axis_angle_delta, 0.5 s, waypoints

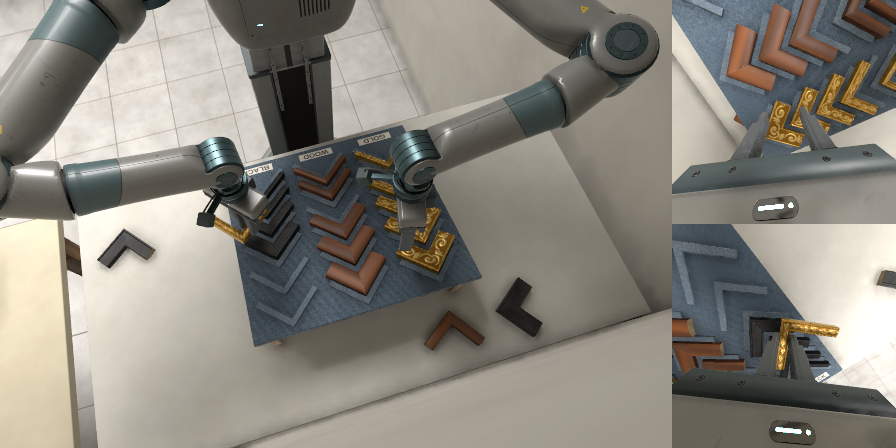R 407 -203 154, 5 -1 -100, -74 -67 -3, 18. L 531 112 189, 13 0 -99, -95 28 -13, 57. Base. Camera 818 -104 1086, -36 9 -93, 28 96 -2

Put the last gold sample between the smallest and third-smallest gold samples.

right position: -4.6 21.3 -0.9; rotation: 0.06 -0.94 0.32 5.1; gripper: 0.0
left position: 11.3 16.0 -0.6; rotation: -0.09 0.13 0.99 33.8
base: 0.0 0.0 0.0
